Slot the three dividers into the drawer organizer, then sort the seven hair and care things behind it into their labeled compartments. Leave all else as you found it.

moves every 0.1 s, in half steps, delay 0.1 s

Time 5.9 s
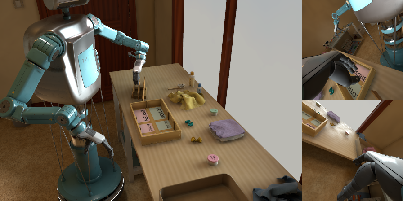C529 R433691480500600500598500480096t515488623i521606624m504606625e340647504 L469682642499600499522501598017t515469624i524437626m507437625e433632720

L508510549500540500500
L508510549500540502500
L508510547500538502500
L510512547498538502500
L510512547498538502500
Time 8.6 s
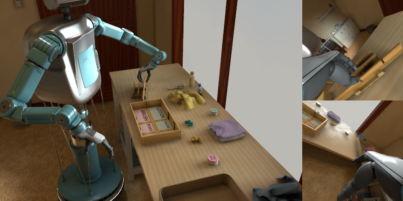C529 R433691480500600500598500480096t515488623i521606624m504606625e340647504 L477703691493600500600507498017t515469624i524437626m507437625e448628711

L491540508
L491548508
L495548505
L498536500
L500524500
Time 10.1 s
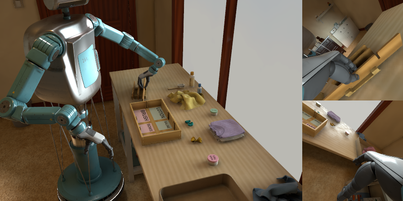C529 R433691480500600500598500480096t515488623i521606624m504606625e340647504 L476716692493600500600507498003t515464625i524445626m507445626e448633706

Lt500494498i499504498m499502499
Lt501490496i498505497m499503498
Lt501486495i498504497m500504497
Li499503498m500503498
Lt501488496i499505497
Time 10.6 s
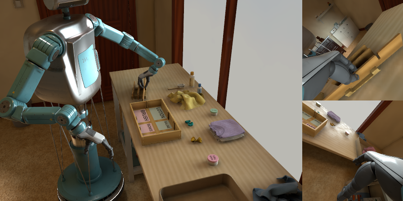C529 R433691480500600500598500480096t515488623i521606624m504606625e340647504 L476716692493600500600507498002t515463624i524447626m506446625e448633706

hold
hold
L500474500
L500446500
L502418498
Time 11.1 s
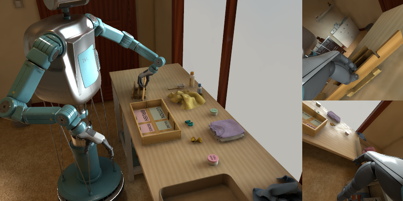C529 R433691480500600500598500480096t515488623i521606624m504606625e340647504 L476712692493600500600507498002t515462624i524446626m506446625e448633707

L501404492500496500500
L503420481500486500500
L504450473500476500500
L505472469500468502500e503490504
L507484468498464502500e502494502
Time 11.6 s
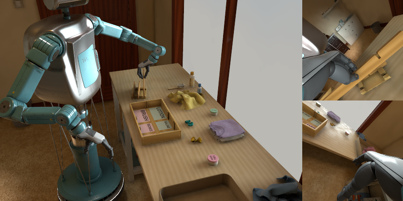C529 R433691480500600500598500480096t515488623i521606624m504606625e340647504 L476693687494600500599506510002t515462624i524446626m506445625e446625715

L507492466498462500500
L504496465500462500500
L506496463500462500500
L508498460500462500500
L508498460498462500500
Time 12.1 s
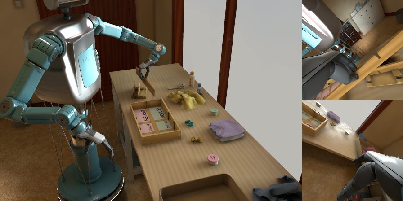C529 R433691480500600500598500480096t515488623i521606624m504606625e340647504 L478691678494600497590507544002t515462624i524446626m506445625e445625715

L506498461498462500500
L506498463500462500500t502490497m499505498
L506498461500462500500
L508496460500462498500
L506496461500462500500
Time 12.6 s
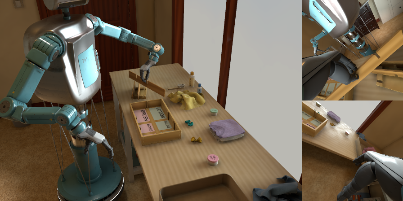C529 R433691480500600500598500480096t515488623i521606624m504606625e340647504 L480691667495600495569507572002t515463624i524446626m506446625e443626716

L506498461498462500500
L506498461498462500500
L508498460500462498500e489494510
L508498460500462498500
L506498461500462500500
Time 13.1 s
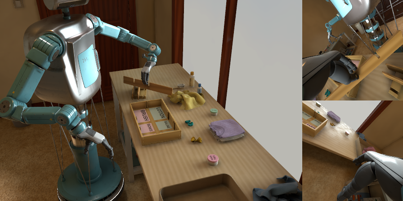C529 R433691480500600500598500480096t515488623i521606624m504606625e340647504 L482690656498600494539507592002t515463624i524446626m506446625e440626719

L504498461498462500500
L506496461498462500500
L506496461500462500500
L506498461500462500500
L506498461500462500500
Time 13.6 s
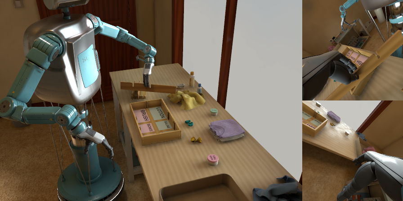C529 R433691480500600500598500480096t515488623i521606624m504606625e340647504 L483690646500600493504507600002t515463624i524446626m506446625e438626720

L508498460500462500500
L508498460500462500500
L505498459500462500500
L503496459502462500500
L505496459502462500500
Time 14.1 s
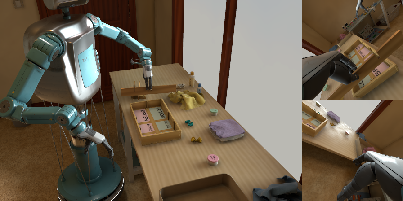C529 R433691480500600500598500480096t515488623i521606624m504606625e340646504 L485690635502600494470506595002t515463624i524446626m506446625e438628719

L507496458500462500500
L508498460500460502500
L508498460502460502500
L508496460502460500500
L508496460502462500500
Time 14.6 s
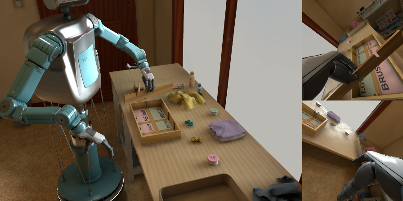C529 R433691480500600500598500480096t515488623i521606624m504606625e340646504 L487689624503600497439504579002t515463624i524446626m506446625e439637711

L508496460502462500500
L506498461502462500500
L506498461502462500500
L507498458502462500500
L507498458502462500500e509530432
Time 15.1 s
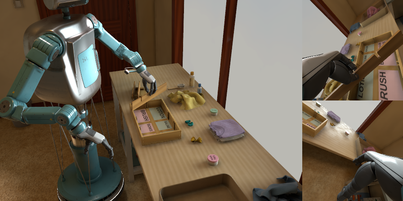C529 R433691480500600500598500480096t515488623i521606624m504606625e340646504 L488688613503600499415503552002t515463624i524446626m506446625e439649696

L507498458502462500500e509524430
L508496460502462500500
L506496461502462500500
L505498459502462500500
L506498461502464500500
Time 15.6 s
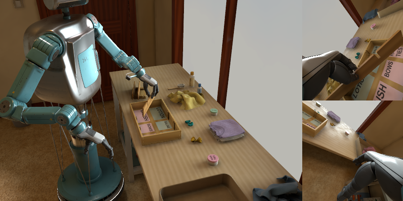C529 R433691480500600500598500480096t515488623i521606624m504606625e340647504 L490688603503600502402502519002t515463624i524447626m506446625e441655677

L504498475500478500500
hold
hold
hold
hold
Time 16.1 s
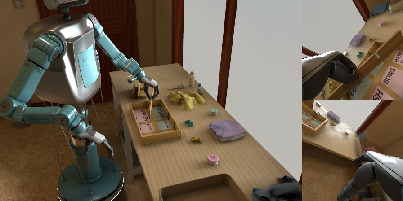C529 R433691480500600500598500480096t515488623i521606624m504606625e340647504 L491687598502600502400502506002t515463624i524447626m506446625e441656666

hold
L502500486502484500500
L505502471502468500500
L506506464502462500500
L505512471502464500500
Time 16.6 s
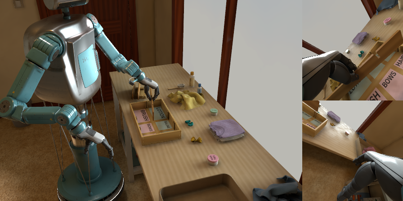C529 R433691480500600500598500480096t515488623i521606624m504606625e340647504 L492688594502600503400502491002t515463624i524447626m506446625e440656660

L504528475500476500500
L505542479500488500500
L502538486e498500486
L501524494e502500498
L500512500
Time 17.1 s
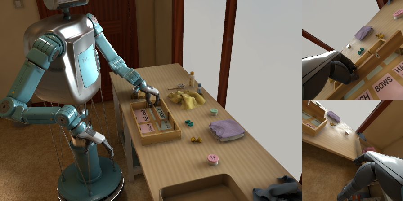C529 R433691480500600500598500480096t515488623i521606624m504606625e340647504 L492696589501600504403502475002t515463624i524447626m506446625e439656648

hold
hold
hold
hold
L502508500508498499500e511490492
L502518500516498497500e520482485
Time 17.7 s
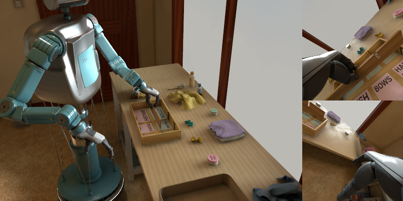C529 R433691480500600500598500480096t515488623i521606624m504606625e340647504 L492697589501600505403502475002t515463624i524447626m506446625e439656648

L502518498e516484487
L500512500504500501500e512492496
L500510500502500502500e510494498
L500514500e509494494
L501516496504500501500e507492493
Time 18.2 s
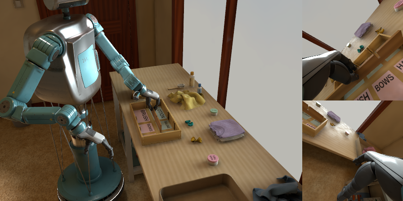C529 R433691480500600500598500480096t515488623i521606624m504606625e340647504 L493701589502599513403505475002t515463624i524447626m506446625e442653646

L501516496504500501500e508490488
L501512496504500501500e509490490
L499510496t503489496m500505497e507490493
L500508498500500500500e506494499
L500506498496500499500e507496507
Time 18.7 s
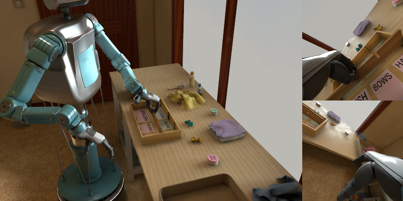C529 R433691480500600500598500480096t515488623i521606624m504606625e340647504 L493705589501599516403505475001t515463624i524447626m506446625e444651644

L500506500494500499500e508500513
L500506500494500499500e506500513
L500504500496500499500e503500508
hold
hold
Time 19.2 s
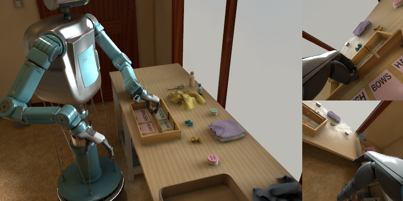C529 R433691480500600500598500480096t515488623i521606624m504606625e340647504 L493707589502599512403505475001t515463624i524447626m506446625e446650646

L500514500498500498500t503486495i498507497m500506497
L498528502495500497500t504478492i497511496m499510495
L498536502t504474489i497513495m499512494
L500536498
L500530498
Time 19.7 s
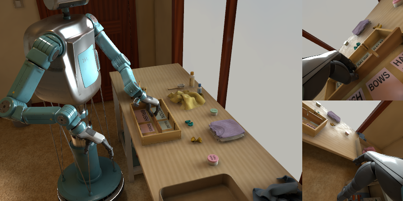C529 R433691480500600500598500480096t515488623i521606624m504606625e340647504 L493712589503599510403506475000t515462624i525447626m506446625e444652647

L500520498t503481492i497510496m500509495
Lt501493498i498503499m500503499
Lt500501500i499499500m500499500
Lt500501500i500498500m499498500
Lt500501500i500498500m499498500
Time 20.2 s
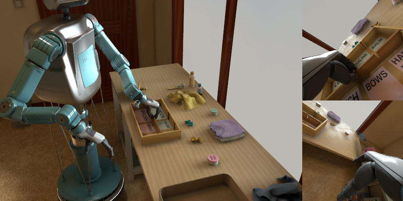C529 R433691480500600500598500480096t515488623i521606624m504606625e340647504 L493716589504599510403506475003t515464624i525446626m506445625e443652646

Lt500502500i500498500m500497500
L498502500t500505500i500493500m500494500
Lt500507500i500492499m500494500
L500500500t500504500i499493499m500495500
Lm501497500
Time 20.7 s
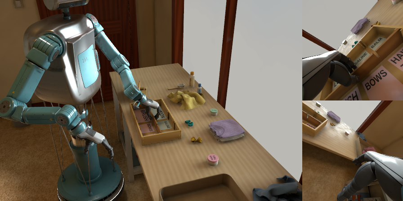C529 R433691480500600500598500480096t515488623i521606624m504606625e340647504 L493716589503599510403506475016t515469624i525439625m506439625e443652646

hold
hold
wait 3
L500476502
L497450509
L491434534498502498500e518498558
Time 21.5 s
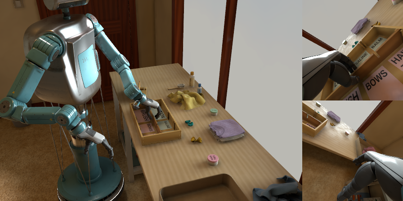C529 R433691480500600500598500480096t515488623i521606624m504606625e340647504 L493714589503599510403506475019t515470624i524436625m507437625e443652646

L484436563498506498500e517502588
L479456591498508500500e506504610
L475478606498508500500e493504619
L472488610498508500500e484498622
L472492610498508500500e478488621
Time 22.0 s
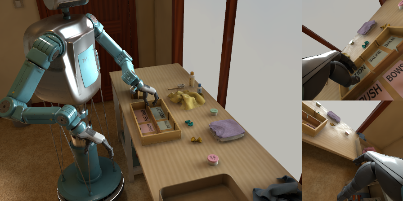C529 R433691480500600500598500480096t515488623i521606624m504606625e340647504 L489701607505600507402506480019t515470624i524436625m507437625e446653670

L472492610500508500500e473478618
L472490610500506500500e469468617
L472490610498506500500e464456615
L474492610498508500500e460442614
L474492610498508500500
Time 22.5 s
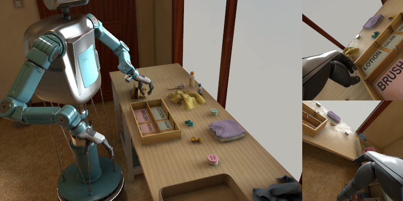C529 R433691480500600500598500480096t515488623i521606624m504606625e340647504 L481698637506600505401507486019t515470624i524436625m507437625e438646703

L474490610498508500500
L474490610498508500500
L474490610498508500500
L472490610498508500500
L472490610498508498500
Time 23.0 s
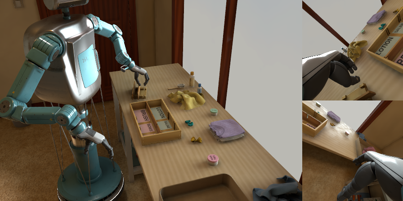C529 R433691480500600500598500480096t515488623i521606624m504606625e340647504 L474696666506600502400506494019t515470624i524436625m507437625e425623729

L474496610498508498500
L475506604498508500500
L481528578
L489546546500502500500
L495542519
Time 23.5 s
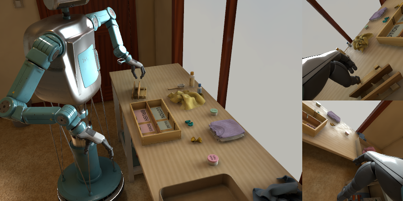C529 R433691480500600500598500480096t515488623i521606624m504606625e340647504 L467697692507600500400507501019t515470624i524436625m507437625e417598738

L499528506
hold
L500504500
hold
hold
L500522500
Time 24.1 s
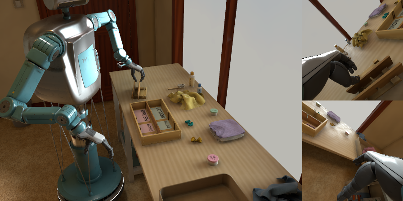C529 R433691480500600500598500480096t515488623i521606624m504606625e340647504 L467703695507600500400507501019t515470624i524436625m507437625e417602737

L502544498500502500500
L502554498
L500548500
L500536500
L500524500
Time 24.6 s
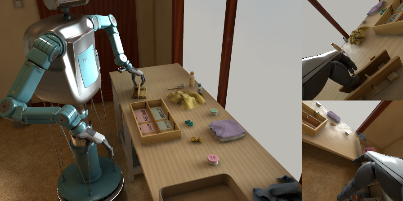C529 R433691480500600500598500480096t515488623i521606624m504606625e340647504 L467713695507600500400507502019t515470624i524436625m507437625e417610736

L500512500
hold
hold
Lt500497500i500501500m500502500
Lt500494500i500503500m500504500
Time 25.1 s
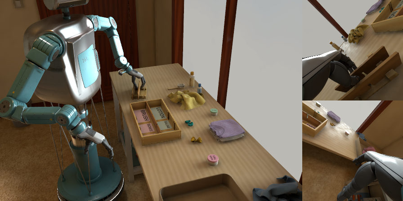C529 R433691480500600500598500480096t515488623i521606624m504606625e340647504 L467717695507600500400507502019t515470624i524436625m507437625e417613735

hold
Lt500495500i500504500m500504500
Lt500496500i500504500m500504500
Lt500496500m500504500
Lt500496500i500504500m500504500
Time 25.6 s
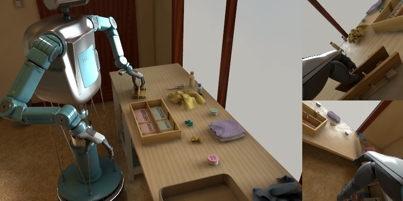C529 R433691480500600500598500480096t515488623i521606624m504606625e340647504 L467716695507600500400507502007t515463624i524441625m507442625e417613735

Lt500501500i500504500m499500500
Lt500501500m500499500
Lt500496499i500499500m500501500
Lt501490498i500500499m500504499
Lt501487496i499502499m500506498
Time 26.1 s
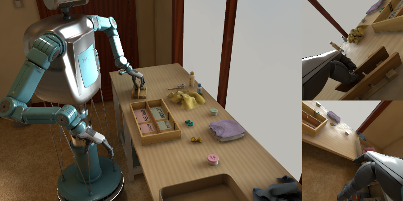C529 R433691480500600500598500480096t515488623i521606624m504606625e340647504 L467716695507600500400507502005t515463625i524444625m506443625e417613735

Lt501488496i499505498
Li499506498m499507497
hold
hold
L500476500
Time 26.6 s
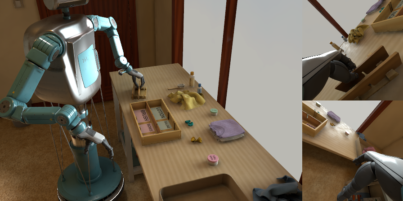C529 R433691480500600500598500480096t515488623i521606624m504606625e340647504 L467716695507600500400507502001t515460624i524443625m506444626e417613735

L500450500
L502424498
L503408491
L510416472500510500500
L514436449500520500500
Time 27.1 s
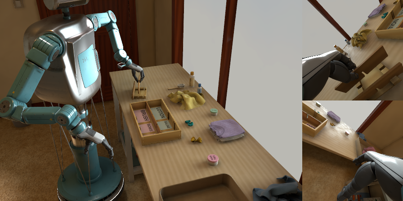C529 R433691480500600500598500480096t515488623i521606624m504606625e340647504 L467702694507600500400507502001t515460624i524444625m506444626e417601737

L521462430500528498500
L524482415499534496500
L527492408499536496500
L529494406500536498500
L529496406500538498500e531556481
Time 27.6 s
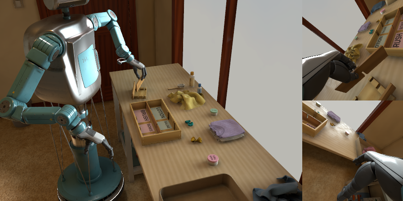C529 R433691480500600500598500480096t515488623i521606624m504606625e340647504 L473692675509600498404509528001t515460624i524444625m506444626e419604736

L529496406499538496500
L529494406499536496500
L525494407500536498500
L527494406500538498500
L529494406499538496500
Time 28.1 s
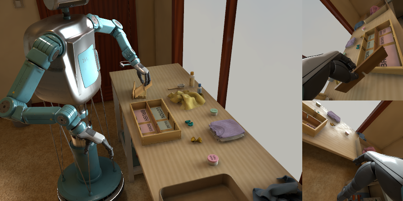C529 R433691480500600500598500480096t515488623i521606624m504606625e340647504 L480691650510599495419511558001t515460624i524444625m506444626e429619729

L527494406499536496500
L527494406499536496500
L527494406500536498500e567512438
L529494408500536498500e570502434
L529494408499536496500e567496428
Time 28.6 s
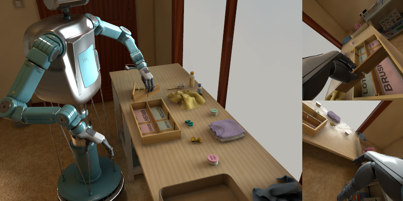C529 R433691480500600500598500480096t515488623i521606624m504606625e340647504 L487689624510599491444513582001t515460624i524444625m506444626e445627714

L527496408499536496500
L524502413500536498500
L522512423500534498500
L517528446500522498500
L511542468500510498500
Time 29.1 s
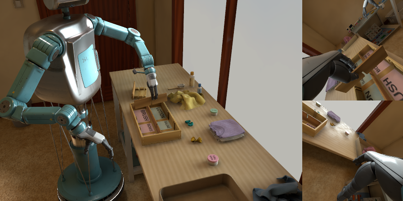C529 R433691480500600500598500480096t515488623i521606624m504606625e340647504 L494690600509599488474514595001t515460624i524444625m506444626e461624694

L502540488
L499526496
L500512500
hold
hold
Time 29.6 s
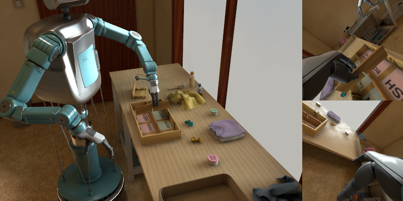C529 R433691480500600500598500480096t515488623i521606624m504606625e340647504 L495698596509599488478514597001t515460624i524444625m506444626e462628687

hold
hold
L500508500506502501500
L498514500511504502500
L500516500507502505500
L502514502
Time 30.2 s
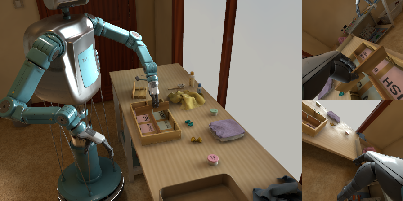C529 R433691480500600500598500480096t515488623i521606624m504606625e340647504 L495700596508599492480509597001t515460624i524444625m506444626e463628686

L500514502500500502500
L498514498t500490497
L496510499
L496506499
L498506500500500502500
